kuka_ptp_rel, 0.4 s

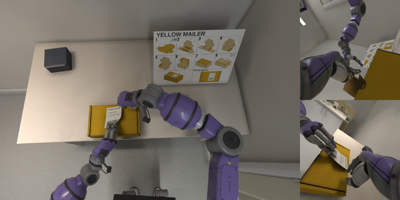R joints 111 22 -79 84 88 -60 -17, 564 52 943, 6 -2 -100, 27 96 0, 16, tips 15 31 124, 21 62 125, 4 62 126, -12 63 121. L joints 22 49 -31 127 79 24 -79, 476 122 929, 95 -15 -26, -13 58 -80, 0, tips 15 -44 124, 23 -50 126, 4 -47 125, -11 -44 120. Torso joints 388. Base. Camera 328 -25 1721, 32 -3 -95, -5 -100 1

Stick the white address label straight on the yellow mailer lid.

R: PTP_REL {A1 -0.54, A2 -3.22, A3 -0.58, A4 -2.26, A5 -1.43, A6 0.77, A7 1.01}
R: GRIP(16.2)
L: PTP_REL {A1 0.10, A2 0.36, A3 -0.72, A4 -0.66, A5 -2.29, A6 1.17, A7 2.08}
SET_torso({t1 1.0})
